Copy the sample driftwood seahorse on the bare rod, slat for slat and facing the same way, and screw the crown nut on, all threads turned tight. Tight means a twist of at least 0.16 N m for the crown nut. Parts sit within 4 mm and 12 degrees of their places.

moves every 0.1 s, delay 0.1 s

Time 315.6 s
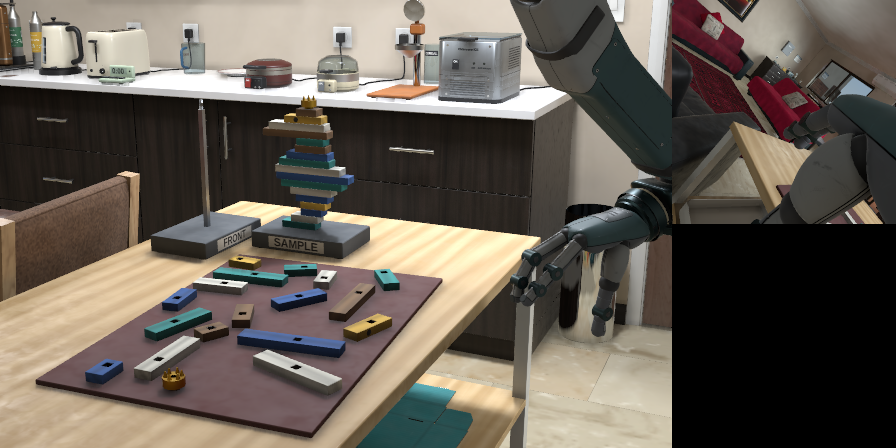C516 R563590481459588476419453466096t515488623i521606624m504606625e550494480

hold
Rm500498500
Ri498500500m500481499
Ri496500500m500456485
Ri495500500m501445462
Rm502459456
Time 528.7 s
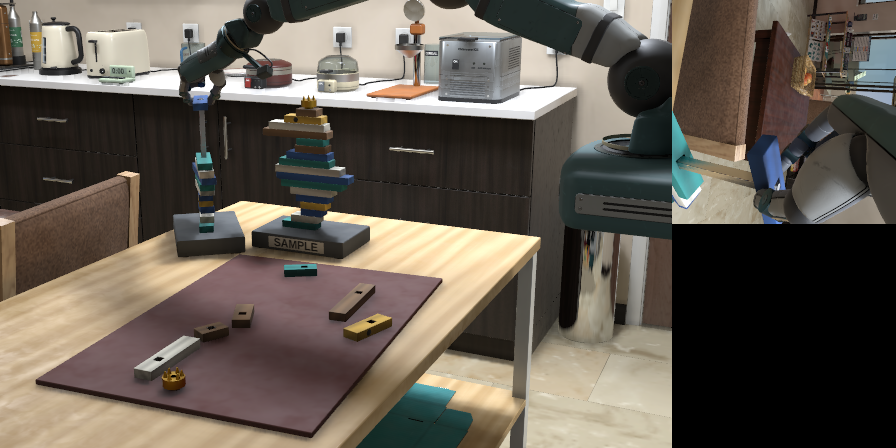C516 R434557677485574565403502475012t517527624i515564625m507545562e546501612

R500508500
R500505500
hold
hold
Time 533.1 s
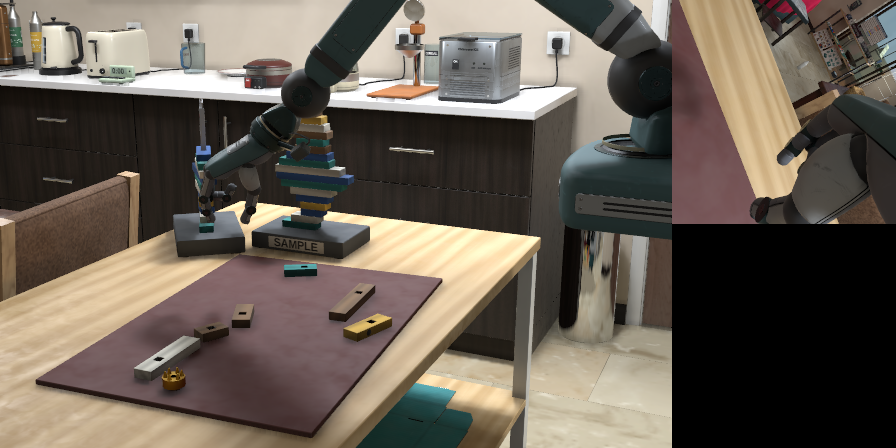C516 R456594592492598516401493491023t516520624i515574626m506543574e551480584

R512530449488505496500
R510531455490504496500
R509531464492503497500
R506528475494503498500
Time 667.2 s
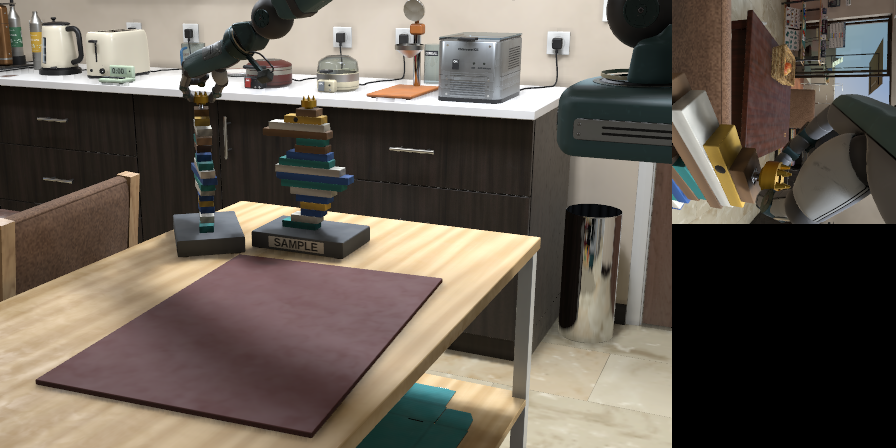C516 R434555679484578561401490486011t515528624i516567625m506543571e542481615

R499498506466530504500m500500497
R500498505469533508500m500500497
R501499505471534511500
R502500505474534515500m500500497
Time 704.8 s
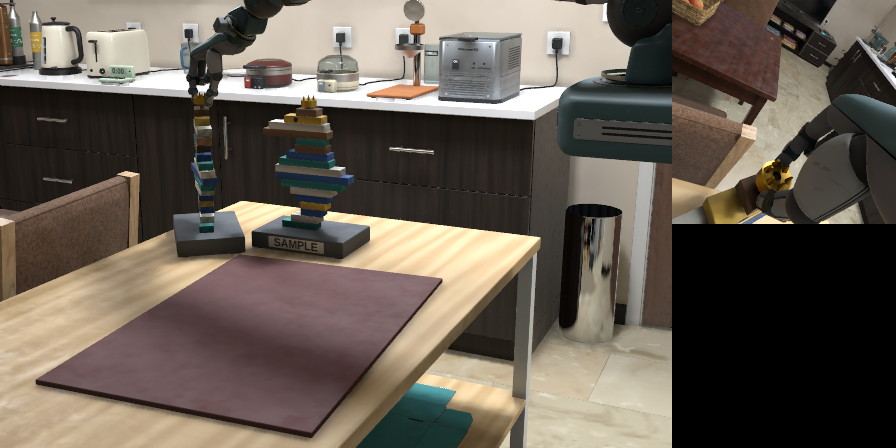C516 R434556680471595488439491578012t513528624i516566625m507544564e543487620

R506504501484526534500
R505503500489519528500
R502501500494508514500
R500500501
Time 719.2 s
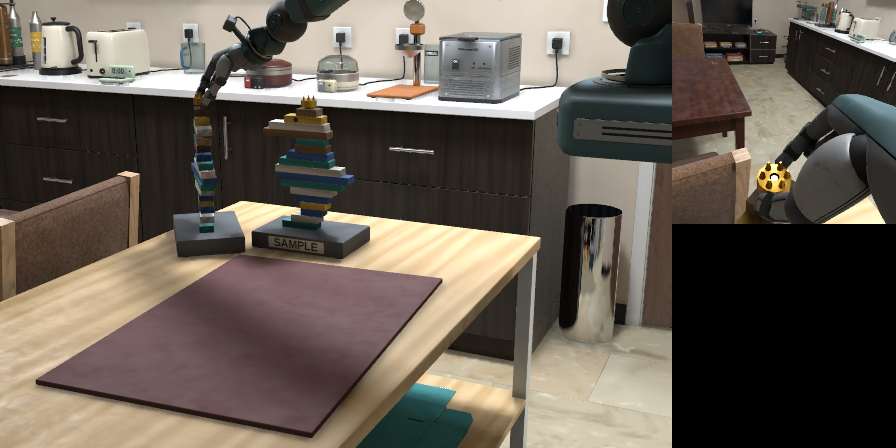C516 R434556680453587485454490588018t514524624i515568625m507545563e544485620

R496498498518472476500t500498500m500500501
R496499497519471480500t500499500m500499502
R497500496521470484500m500499503
R498500496523469486500i500501501m500500506
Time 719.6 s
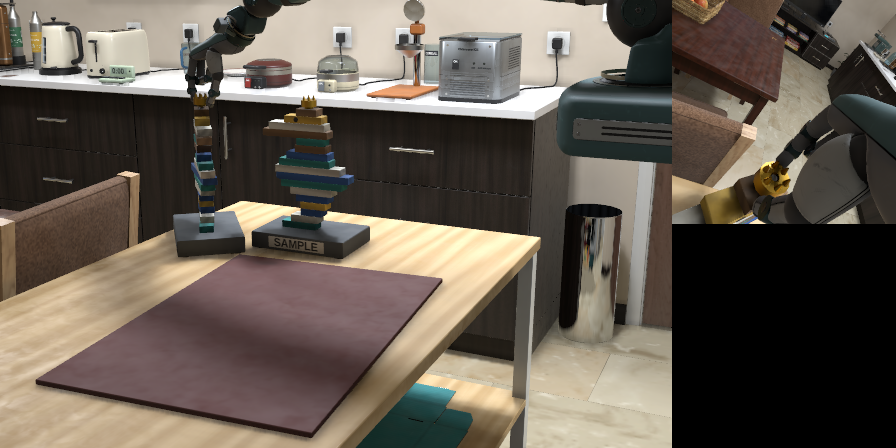C516 R434556680489599500419491558020t514522624i515570625m507544565e540497620

R498500495525469489500i500502501m500500506
R499501495524472492500t501500500m500500506
R500500497515483496500m500499504
R500499499506494499500m500500502
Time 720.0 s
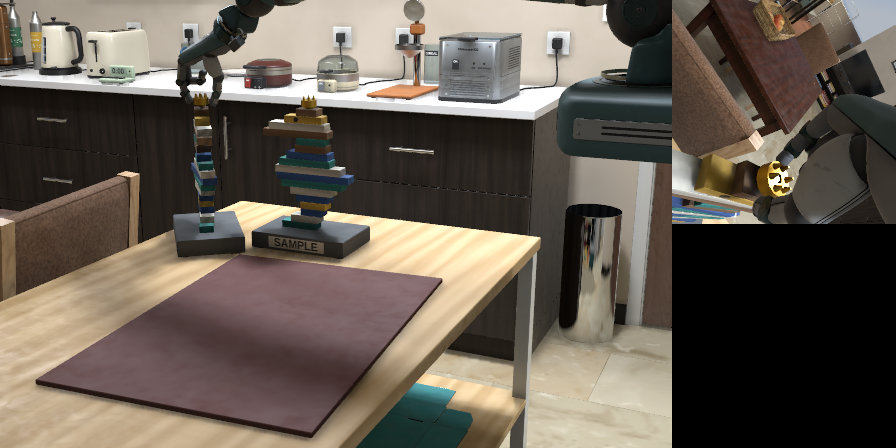C516 R434557680497595530402491519020t514522624i515571626m507544571e540493618

R500500500501499500500m500500502
hold
Rt500505500i500494500
hold
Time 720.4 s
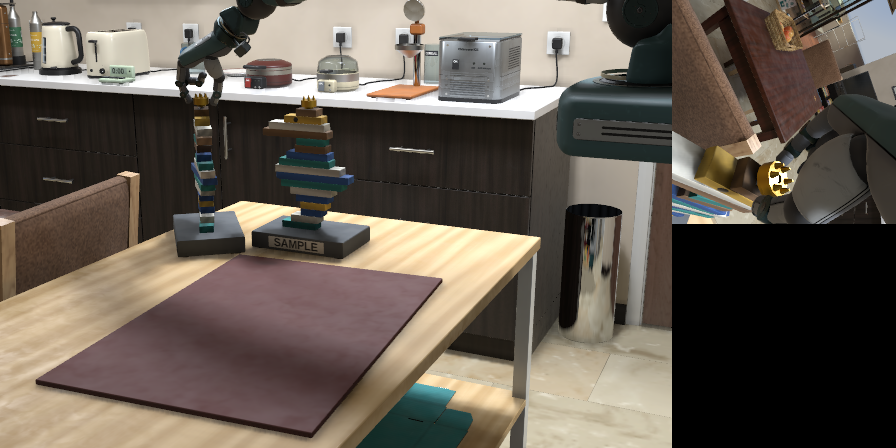C516 R434556680496594535401491514019t515523624i515571626m507543574e540492618

Ri500494500
Rt500499500i501494500
Rt500503499i501495499
Rt500509498i501490497m500500498
Rt501516496i502486495m500500497
Rt501516496i502485495m500500497
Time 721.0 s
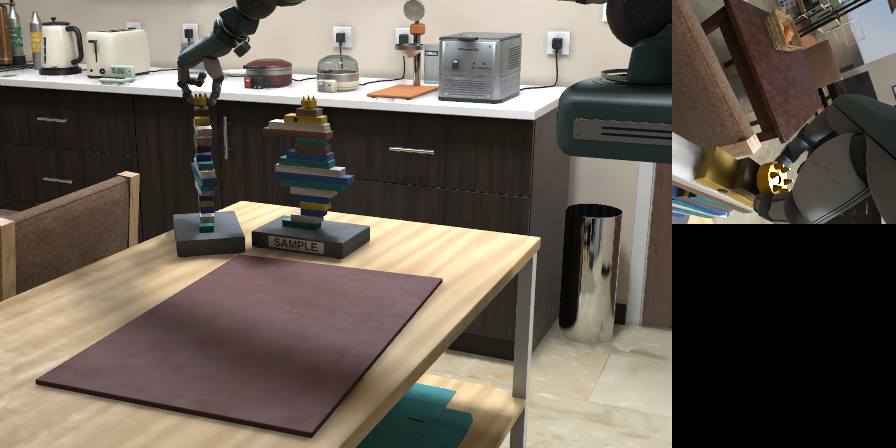C516 R434556680496594535401491514013t515526624i515565626m507543573e540492618

R500500500498502501500t501516496i502484495m500500497
R500499502488512503500m500500497
R500498504479524506500m500500497
R501499505476529510500m500500497
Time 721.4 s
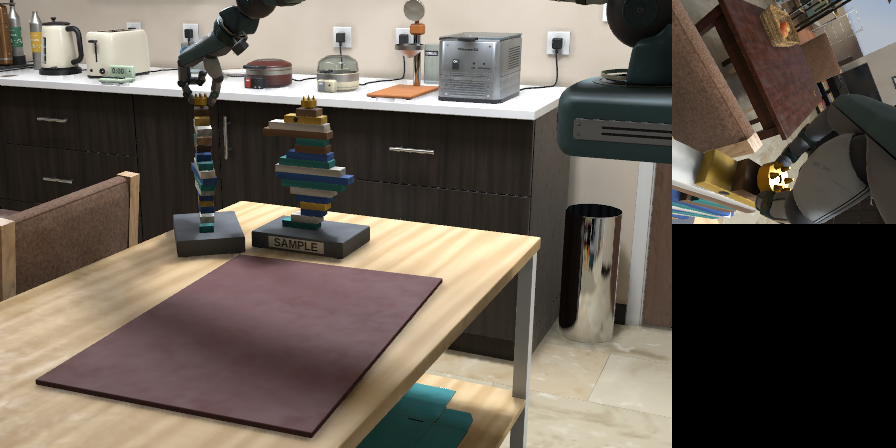C516 R434556680497597523404491527012t514527624i515564625m507543569e540497619

R503499504476531513500
R503500504478531516500t504516496m500500497
R504501503480530518500
R505501502482528522500m500500497
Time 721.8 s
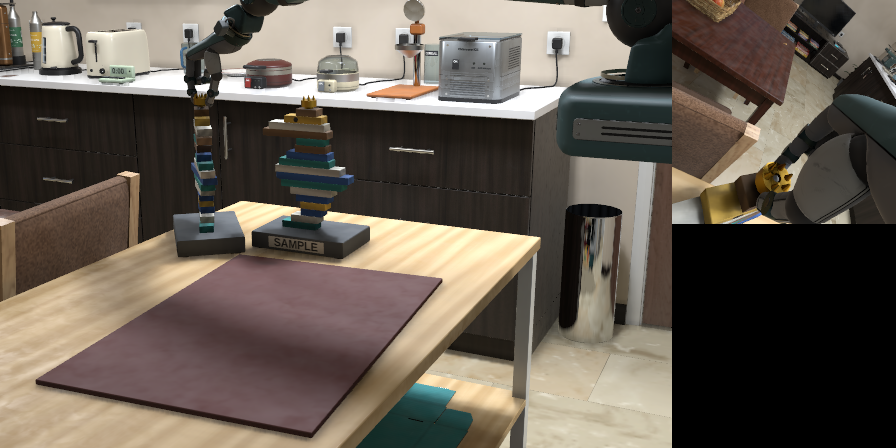C516 R434556680484599496425491566012t513527624i515564625m507543567e541494621

R505502501483527525500
R505503501485525529500
R505504500487520530500m500501499
R504502500493512519500
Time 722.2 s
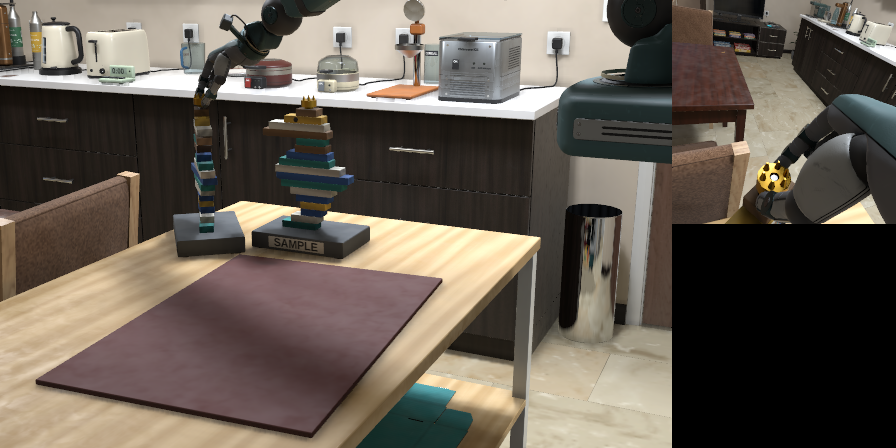C516 R435557680445582485461491592012t514527624i515564625m507543564e545482620

R501501500497504507500
hold
hold
R500500500501499499500t503511497i502489497
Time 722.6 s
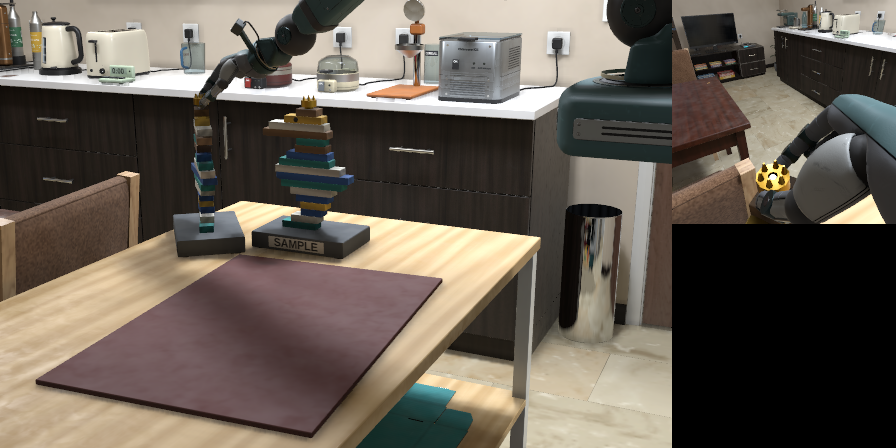C516 R435557680430570486473492596012t514527624i515564625m507544563e546480620

R499499500502498496500t501504499i501496499
R497498501506491484500t500499500i500501500
R495497501510484475500t500497500i500503500
R497498500507487482500t500496500i500505500
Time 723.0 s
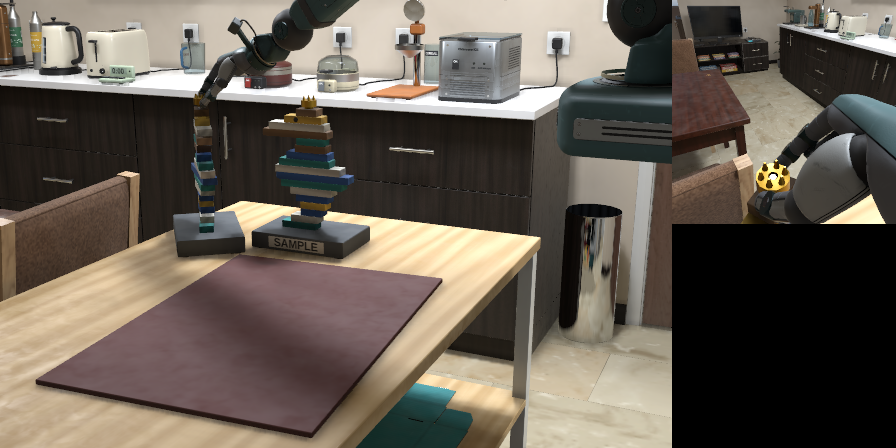C516 R435557680444581485462491592015t515525624i515566625m507544563e545482620

Rt500495500i500507500m500499505
Rt500497500i500505500m499500506
R500499500500500500500t500499500i500502500m499500507
Rt500501500m499500506
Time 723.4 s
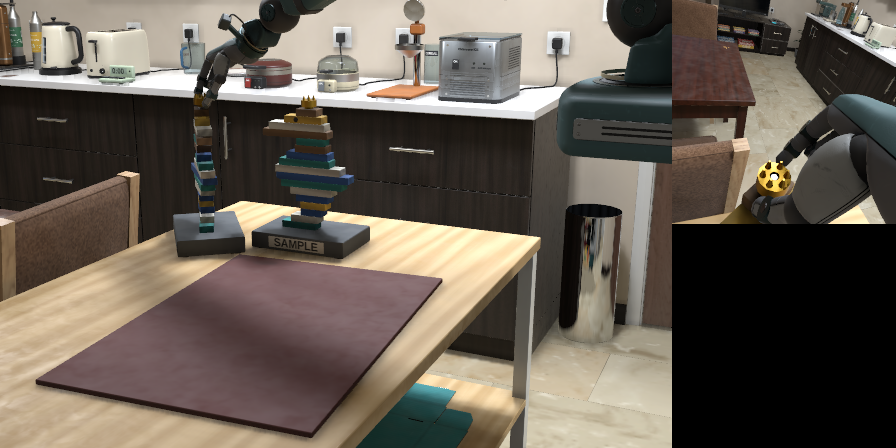C516 R435556680454588485454491588022t515521624i515572625m507544567e544483620

Rm500500505
Rt500505500i500495500
Rm500500502
Rt500504500i500495500
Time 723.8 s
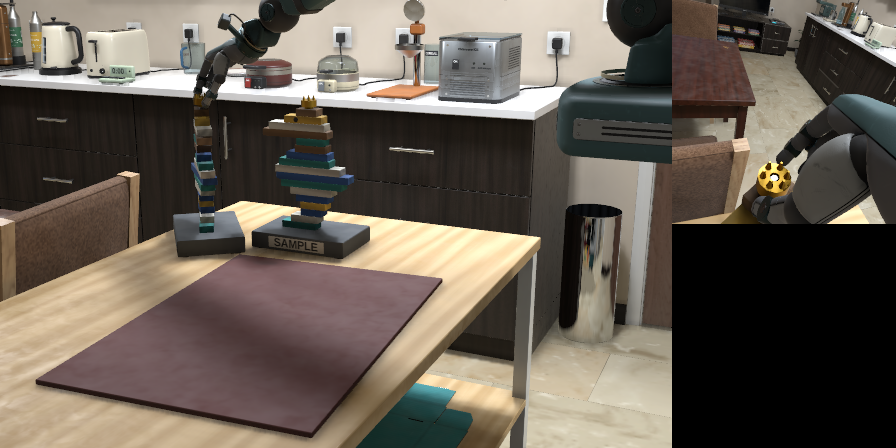C516 R435556680454588485454491588018t515524624i515570626m506544573e544483620

Rt500499500i500494500
hold
Rt501500500i500499500
Rt501507499i501494498m500500499
Rt501512498i502489497m500500497
